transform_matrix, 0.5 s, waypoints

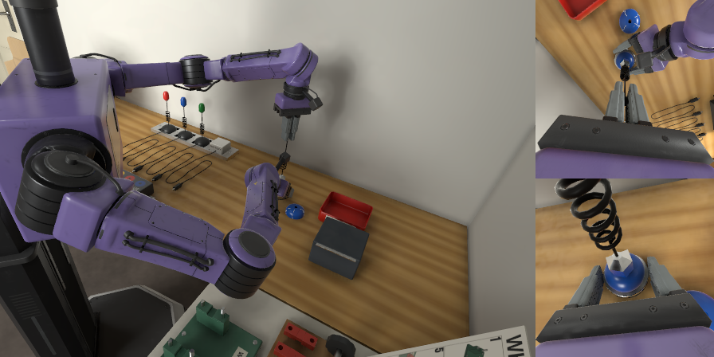R 580 50 19, 55 53 -64, 69 -72 0, 71. L 582 51 216, 0 0 -100, -100 -3 0, 10. Base. Camera 194 -675 627, 35 74 -57, 93 -35 11
right matrix: 0.462 0.694 0.552 0.580 0.448 -0.720 0.530 0.050 0.765 0.002 -0.644 0.019; gripper: 0.071
left matrix: 0.029 -1.000 0.000 0.582 -1.000 -0.029 0.003 0.051 -0.003 0.000 -1.000 0.216; gripper: 0.010
base: 0.000 0.000 0.000

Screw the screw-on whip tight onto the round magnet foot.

right matrix: 0.463 0.695 0.550 0.580 0.448 -0.719 0.531 0.050 0.765 0.000 -0.645 0.019; gripper: 0.061
left matrix: 0.190 -0.982 -0.001 0.582 -0.982 -0.190 0.001 0.051 -0.001 0.001 -1.000 0.215; gripper: 0.025
